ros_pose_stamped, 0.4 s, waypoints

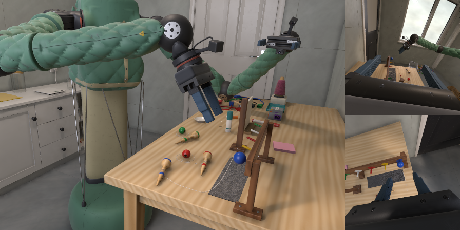R 964 35 991, 42 33 -85, 60 -80 -1, 54. L 732 462 1152, 48 -87 -7, -87 -48 3, 110. Camera 1433 -311 1159, -85 43 -29, 44 90 5
right_pose: {position: {x: 0.9639, y: 0.0352, z: 0.9907}, orientation: {x: -0.912, y: -0.303, z: -0.261, w: 0.094}}
right_gripper: {position: 0.0540}
left_pose: {position: {x: 0.7325, y: 0.4615, z: 1.1515}, orientation: {x: 0.635, y: -0.364, z: 0.582, w: 0.355}}
left_gripper: {position: 0.1100}

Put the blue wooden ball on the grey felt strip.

right_pose: {position: {x: 0.9903, y: 0.0663, z: 0.9490}, orientation: {x: -0.917, y: -0.315, z: -0.232, w: 0.081}}
left_pose: {position: {x: 0.7319, y: 0.4611, z: 1.1520}, orientation: {x: 0.634, y: -0.364, z: 0.583, w: 0.354}}
